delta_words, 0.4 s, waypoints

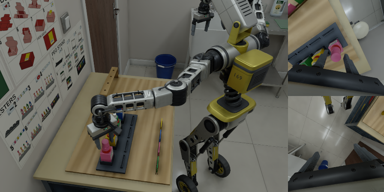R 373 604 1388, 0 100 0, -82 0 -57, 110. L -146 754 598, 1 100 0, -79 0 -61, 50. Base. Camera 899, 1 64 77, 100 -2 0

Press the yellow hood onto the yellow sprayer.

R right 0 L right 3 up 38 away 7 B500500500
